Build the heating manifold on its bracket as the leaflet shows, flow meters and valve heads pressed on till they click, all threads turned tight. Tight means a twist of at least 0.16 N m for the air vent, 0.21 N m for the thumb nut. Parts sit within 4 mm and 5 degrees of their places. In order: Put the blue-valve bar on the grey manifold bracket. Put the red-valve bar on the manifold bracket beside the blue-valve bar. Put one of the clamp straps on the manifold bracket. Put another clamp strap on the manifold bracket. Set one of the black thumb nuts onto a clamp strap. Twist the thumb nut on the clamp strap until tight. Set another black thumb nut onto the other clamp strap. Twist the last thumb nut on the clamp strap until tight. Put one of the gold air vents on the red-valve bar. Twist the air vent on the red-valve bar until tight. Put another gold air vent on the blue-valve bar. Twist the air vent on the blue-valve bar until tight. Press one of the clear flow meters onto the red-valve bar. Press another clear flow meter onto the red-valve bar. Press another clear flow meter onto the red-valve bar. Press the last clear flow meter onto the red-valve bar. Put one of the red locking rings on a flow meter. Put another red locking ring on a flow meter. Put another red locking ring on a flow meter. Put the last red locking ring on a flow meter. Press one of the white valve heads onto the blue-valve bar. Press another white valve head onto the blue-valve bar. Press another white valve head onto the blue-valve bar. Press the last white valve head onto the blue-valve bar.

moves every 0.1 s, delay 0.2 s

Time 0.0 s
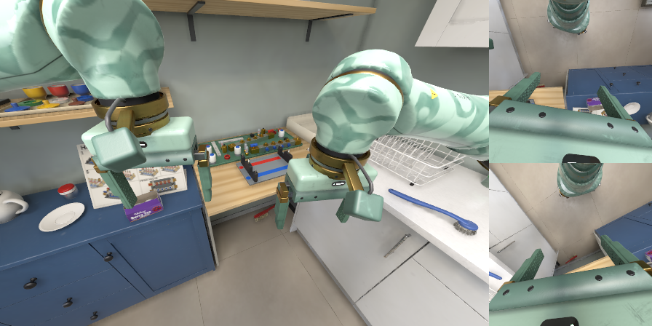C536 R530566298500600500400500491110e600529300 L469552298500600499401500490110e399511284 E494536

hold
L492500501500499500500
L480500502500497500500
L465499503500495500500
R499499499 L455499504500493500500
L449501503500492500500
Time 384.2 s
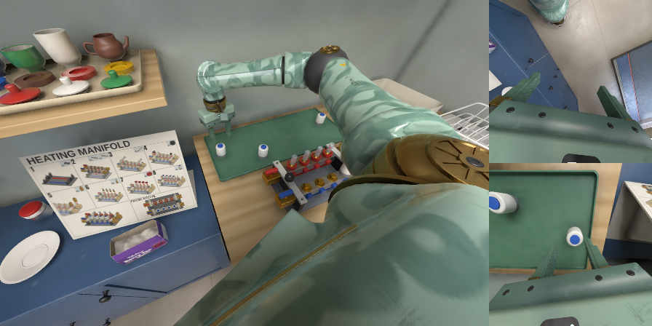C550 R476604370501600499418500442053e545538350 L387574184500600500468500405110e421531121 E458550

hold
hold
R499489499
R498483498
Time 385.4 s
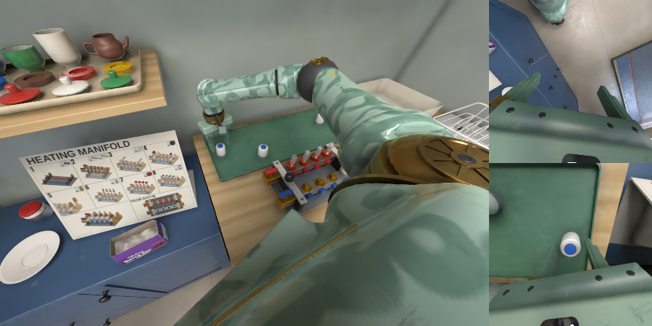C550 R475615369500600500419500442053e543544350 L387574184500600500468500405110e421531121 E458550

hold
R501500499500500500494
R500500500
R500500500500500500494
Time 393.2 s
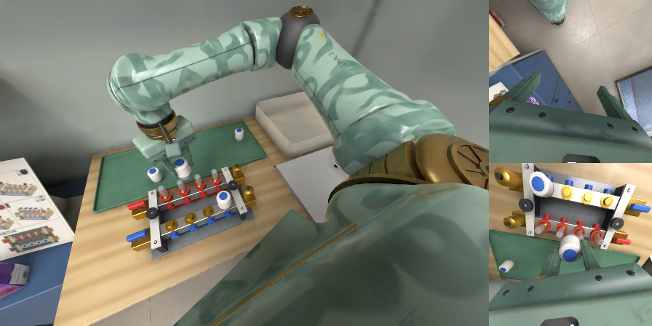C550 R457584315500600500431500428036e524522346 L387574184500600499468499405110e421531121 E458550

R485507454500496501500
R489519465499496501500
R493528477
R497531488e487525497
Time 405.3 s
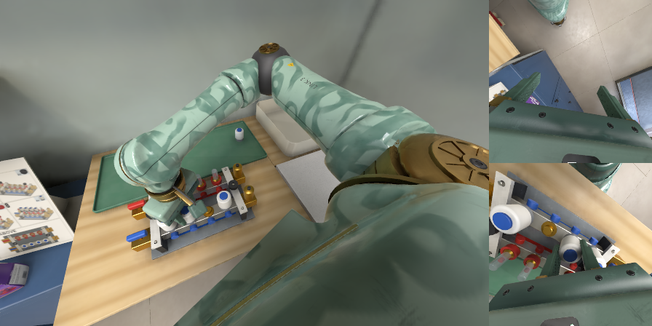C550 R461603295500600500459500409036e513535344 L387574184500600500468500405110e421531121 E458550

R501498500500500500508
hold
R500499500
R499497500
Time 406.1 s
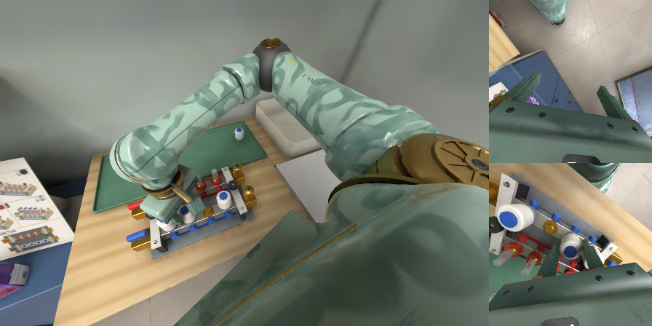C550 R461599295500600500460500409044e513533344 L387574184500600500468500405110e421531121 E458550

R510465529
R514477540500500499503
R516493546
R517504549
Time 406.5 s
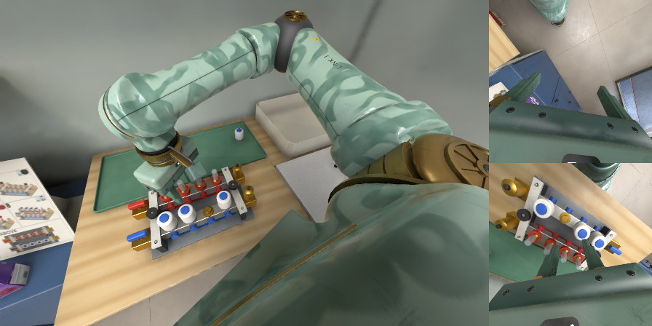C550 R464584304499600500460500408044e521524346 L387574184500600500468500405110e421531121 E458550

R517511548
R517513548500500500500
R517514548
R517513548500500500503
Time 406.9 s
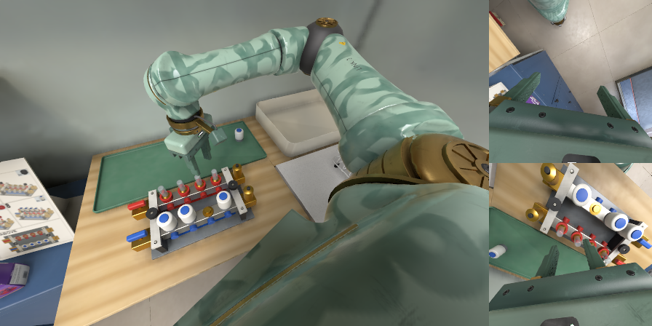C550 R471585324500600500460500408047e537527349 L387574184500600500468500405110e421531121 E458550

R516513548
R516513548
R516513548
R516513548
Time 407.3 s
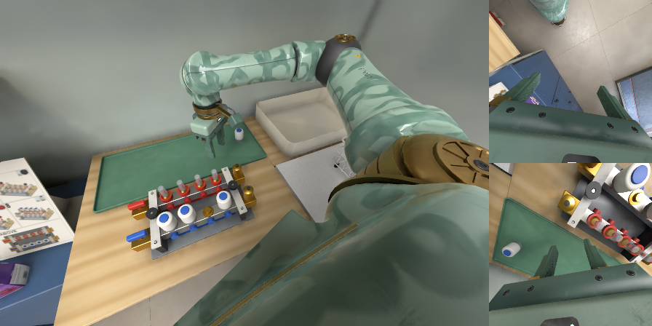C550 R478591345499600499460499408050e549533350 L387574184500600500468500405110e421531121 E458550

R517513547500500499500
R516513547500500499503
R516512548
R516513549501500500504
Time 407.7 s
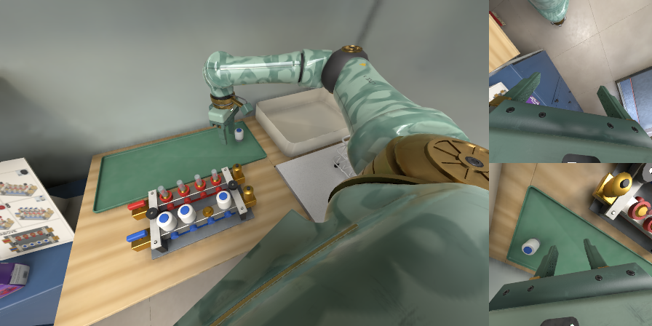C550 R485597365500600499460499408050e555537349 L387574184500600500468500405110e421531121 E458550

R516513548
R514513544
R509515530
R504516517
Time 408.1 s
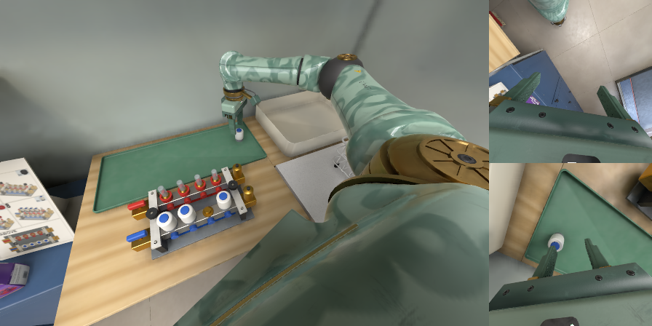C550 R492602385500600499460499408054e555541349 L387574184500600500468500405110e421531121 E458550

R501511506
hold
hold
hold
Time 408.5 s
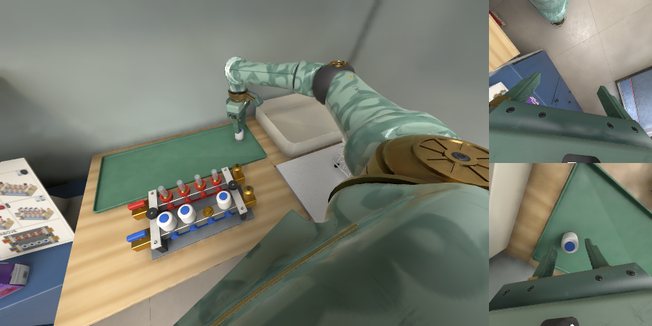C550 R494608392500600500460500408054e552544349 L387574184500600500468500405110e421531121 E458550

hold
hold
R497505503
R495511506
R496518504
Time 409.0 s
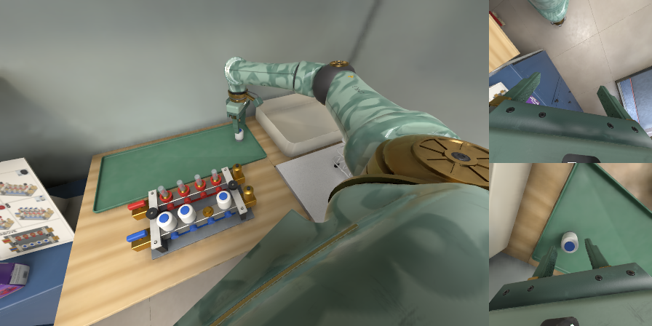C550 R494608392500600500460500408054e552544349 L387574184500600500468500405110e421531121 E458550

R499521501
R501520500
R501516500
R500509500
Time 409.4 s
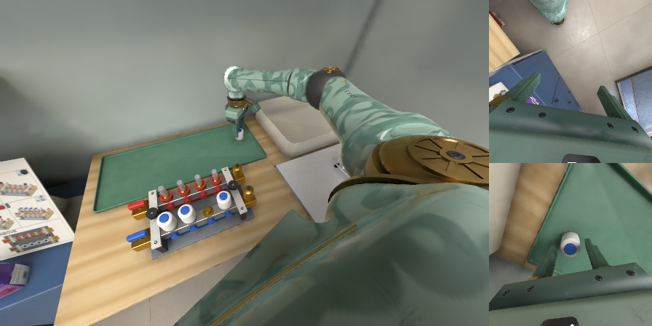C550 R493616393500600500460500408054e549548349 L387574184500600500468500405110e421531121 E458550

hold
hold
R501499500500500500494
hold
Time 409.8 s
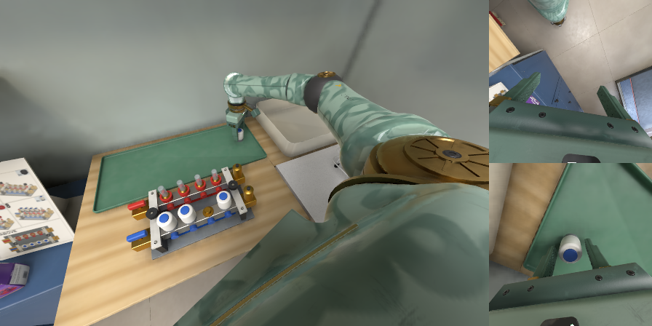C550 R493619393500600500460500408054e548550349 L387574184500600500468500405110e421531121 E458550

R500500500500500500494
hold
R500499499500500500494
hold
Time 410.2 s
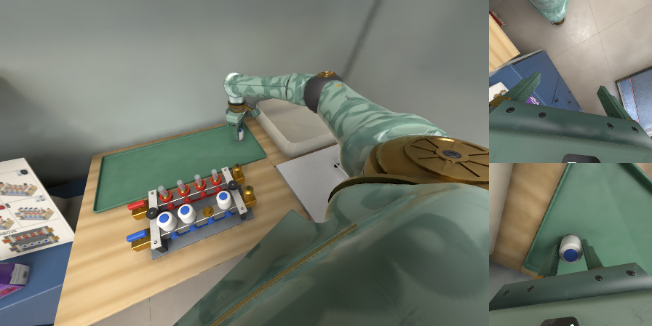C550 R493619393500600500460500408042e548550349 L387574184500600500468500405110e421531121 E458550

R500499500500500501494
hold
R501500500500500500494
hold
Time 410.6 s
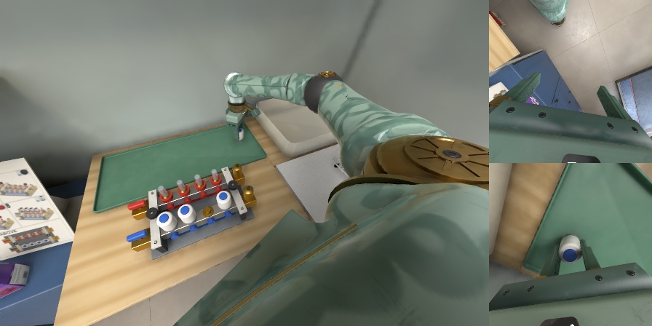C550 R493619393499600500460500408036e549550349 L387574184500600500468500405110e421531121 E458550

hold
hold
R499486498
R498472495
R496463483
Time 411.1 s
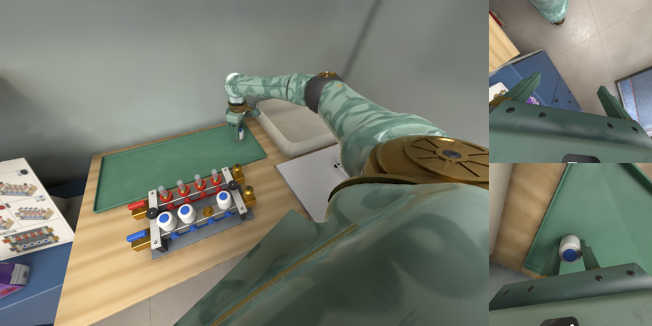C550 R493619393500600500460500408036e549550349 L387574184500600500468500405110e421531121 E458550

R494463470
R491469459
R489477453
R489482449
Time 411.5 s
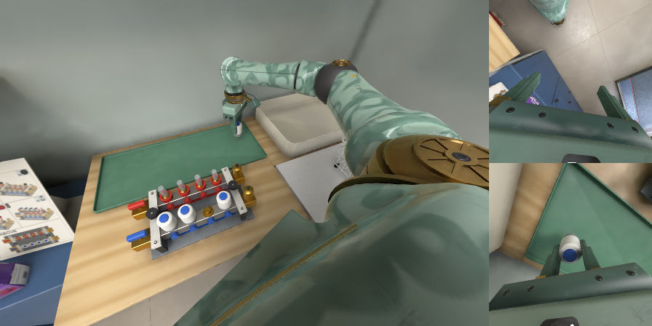C550 R491604385499600501460500408036e553544349 L387574184500600500468500405110e420531121 E458550

R489484448
R488483448500500500500
R488482448
R488483447
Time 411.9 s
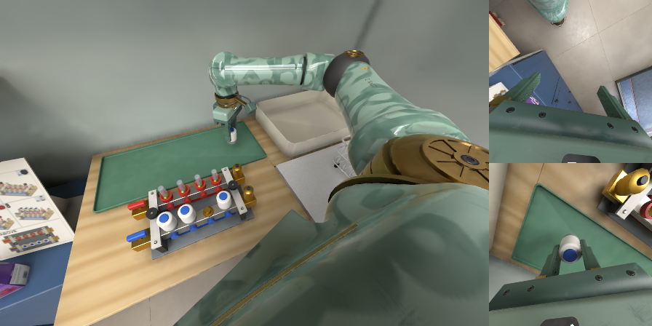C550 R486597364500600501460500408036e557539349 L387574184500600500468500405110e420531121 E458550

R488483448
R488483448
R488483448
R488483448
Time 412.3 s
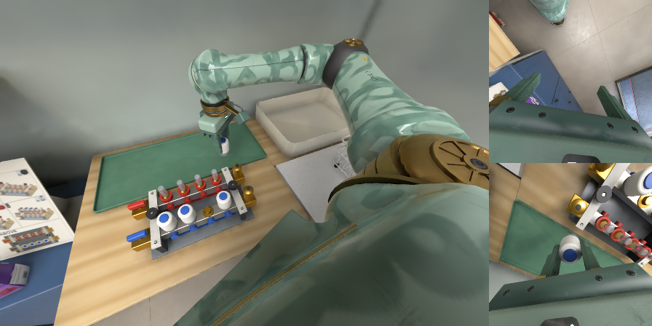C550 R481589342500600501460501408036e554535350 L387574184500600500468500405110e420531121 E458550

R488483448
R488485449
R488490450
R490503454500500500500
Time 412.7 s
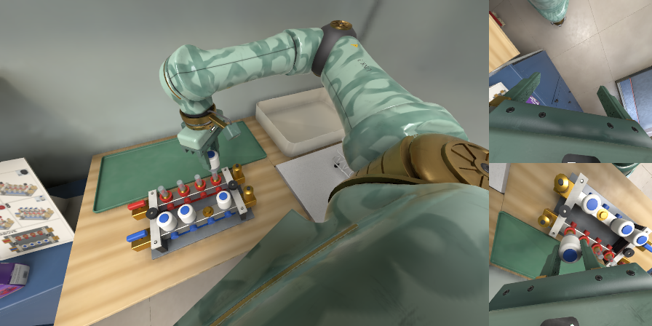C550 R476583321500600500460500408036e544528350 L387574184500600500468500405110e420531121 E458550

R492517461
R494527473
R497533484499500501500
R499532493
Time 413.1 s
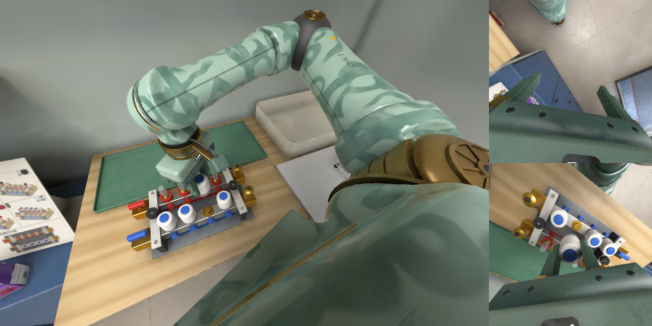C550 R472586304500600501460501408036e530524348 L387574184500600500468500405110e421531121 E458550

R500526497
R500515499
hold
hold
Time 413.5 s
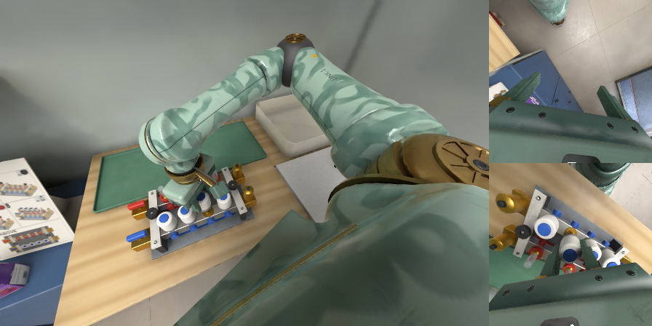C550 R471598301500600500460500408036e525532348 L387574184500600500468500405110e420531121 E458550

R501499500
hold
R503501498
R505503497
R505505497
R503507499
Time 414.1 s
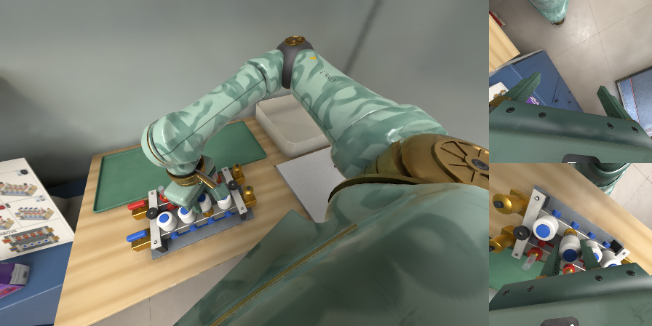C550 R471598301500600500460500408036e525533348 L387574184500600500468500405110e421531121 E458550

R501509499
R500510500
R500507500
hold
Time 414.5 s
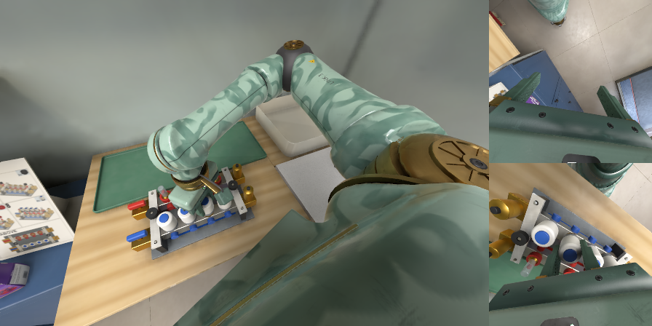C550 R472601300500600500460500408036e525535348 L387574184500600500468500405110e421531121 E458550

hold
hold
R501506500
R501509500
R501511500
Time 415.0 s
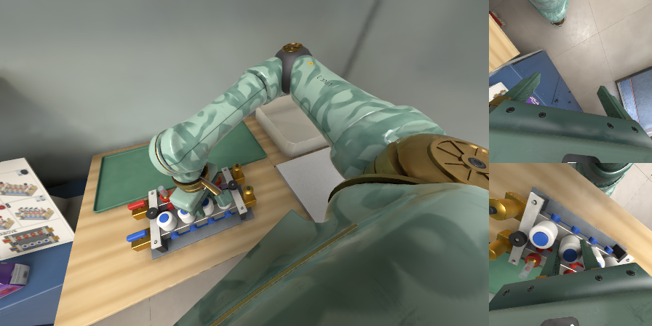C550 R472602300500600500460500408036e525536348 L387574184500600500468500405110e420531121 E458550

R501513500
R501512500
hold
hold
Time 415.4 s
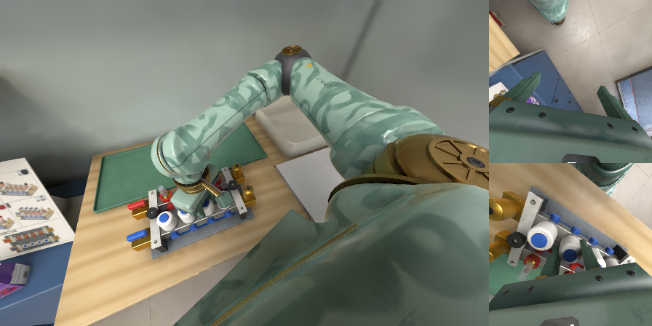C550 R472604300499600500460500408036e525537348 L387574184500600500468500405110e420531122 E458550

R501504500
R501499500
R501498500
R501497500
hold
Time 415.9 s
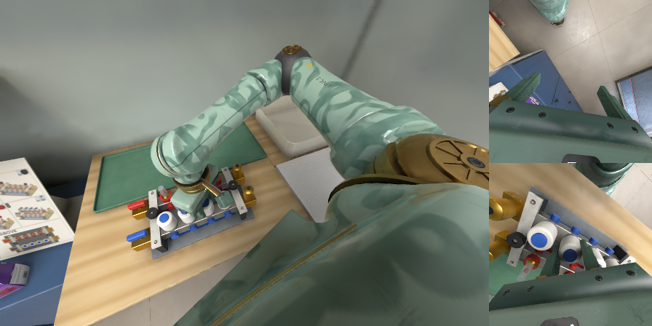C550 R472604300500600500460500408036e526537348 L387574184500600500468500405110e421531121 E458550

hold
R501497500500500500510
R501497500500500500507
hold
R500500500
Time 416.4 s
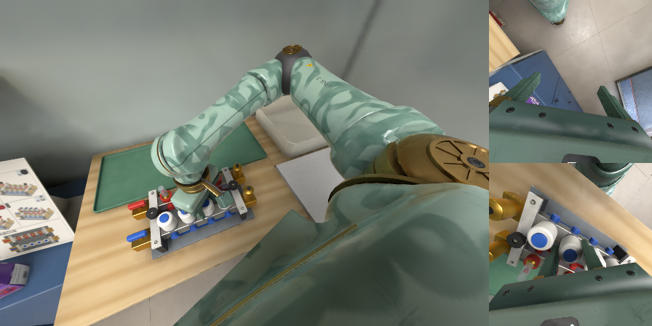C550 R472604300499600500460500408045e526537348 L387574184500600500468500405110e421531121 E458550

R500494500
R500481500
R503468504500500500509e508480501
R509461512
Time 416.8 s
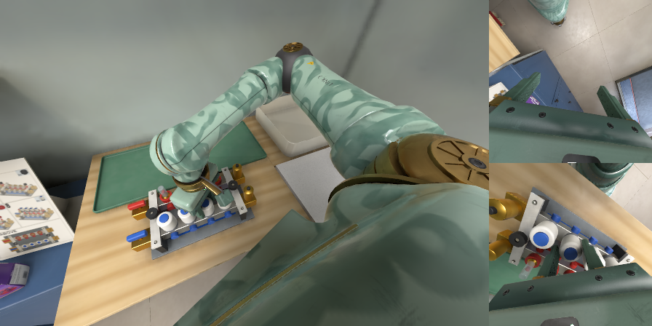C550 R473601300500600500460500408043e526536348 L387574184500600500468500405110e421531121 E458550

R518463521500500499516
R525468529
R529472533500500500517
R531473535
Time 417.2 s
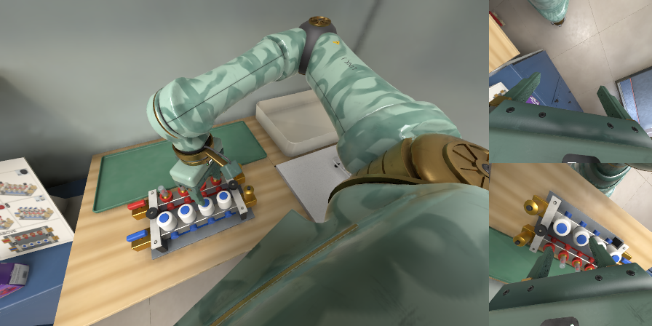C550 R478586306500600500460500408068e534526349 L387574184500600500468500405110e421531121 E458550

R531473535500500499515
R530474535
R528476533500500499510
R523481527
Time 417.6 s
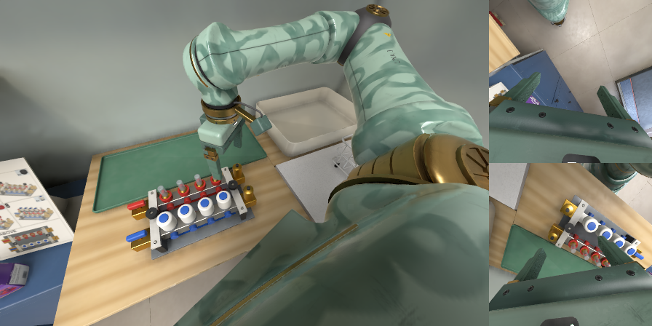C550 R490575320499600500460500408100e555522348 L387574184500600500468500405110e421531121 E458550

R516487519
R507494509
hold
R500500500
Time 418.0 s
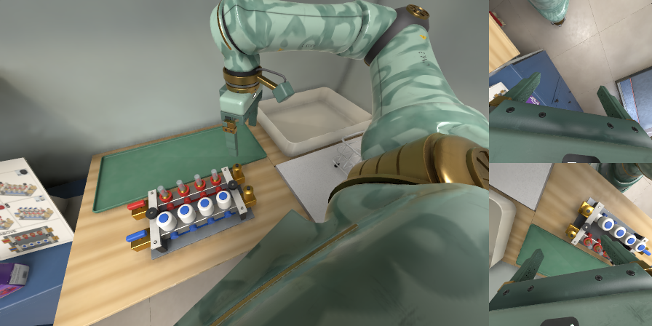C550 R498568330499600500460500408110e569522344 L387574184500600500468500405110e420531121 E458550

hold
hold
hold
hold
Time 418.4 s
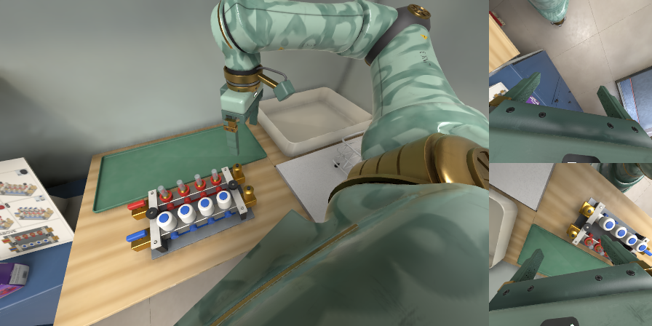C550 R499568330500600500460500408110e569522344 L387574184500600500468500405110e421531121 E458550

hold
hold
hold
hold
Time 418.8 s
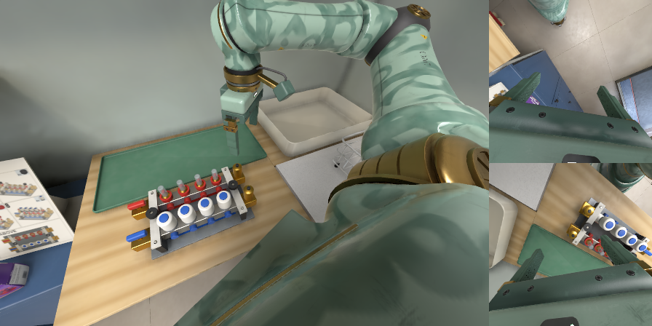C550 R499568330500600500460500408110e569522344 L387574184500600500468500405110e421531121 E458550

hold
hold
hold
hold
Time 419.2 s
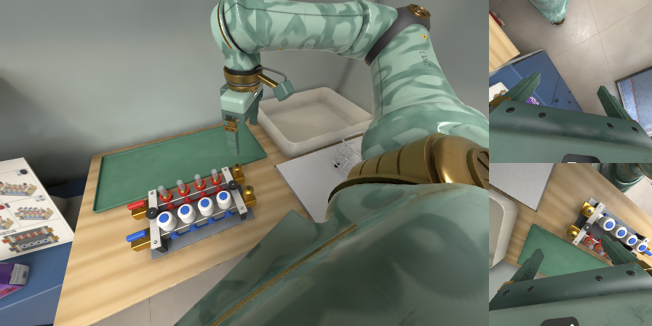C550 R499568330500600500460500408110e569522344 L387574184500600500468500405110e421531121 E458550

done
